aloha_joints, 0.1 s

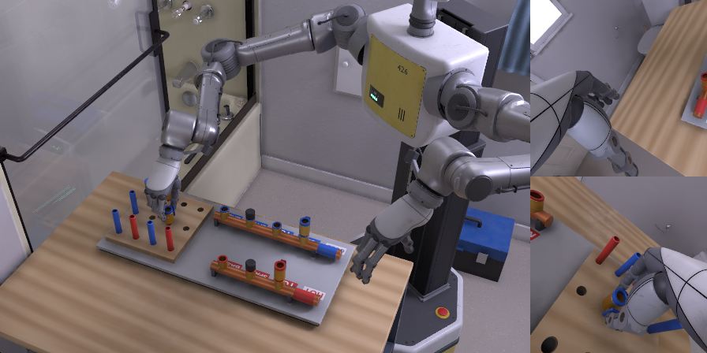R joints 63 44 -65 93 55 -55 33, 747 -114 73, 0 -1 -100, 84 54 0, 19, tips 14 24 134, 16 71 135, 7 47 78, -11 44 69. L joints 21 108 -12 105 -83 58 -160, 525 457 304, 0 0 -100, -100 0 0, 104, tips 9 10 133, 25 -112 135, 6 -113 135, -11 -113 131. Torso joints 702. Base. Camera 1162 1071 1230, -39 -66 -64, -86 52 0
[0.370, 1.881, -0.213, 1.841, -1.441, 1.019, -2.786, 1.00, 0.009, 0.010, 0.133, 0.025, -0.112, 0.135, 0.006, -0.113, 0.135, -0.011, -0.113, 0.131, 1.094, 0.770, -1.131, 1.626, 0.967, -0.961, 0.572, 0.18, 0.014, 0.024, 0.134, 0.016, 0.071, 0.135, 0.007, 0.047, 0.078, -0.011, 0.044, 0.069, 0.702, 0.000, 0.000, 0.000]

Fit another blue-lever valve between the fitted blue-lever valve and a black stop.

[0.368, 1.884, -0.214, 1.841, -1.439, 1.016, -2.787, 1.00, 0.009, 0.010, 0.133, 0.025, -0.112, 0.135, 0.006, -0.113, 0.135, -0.011, -0.113, 0.131, 1.102, 0.774, -1.127, 1.632, 0.976, -0.970, 0.573, 0.03, 0.019, 0.066, 0.117, 0.024, 0.033, 0.116, 0.007, 0.047, 0.075, -0.011, 0.044, 0.066, 0.702, 0.000, 0.000, 0.000]
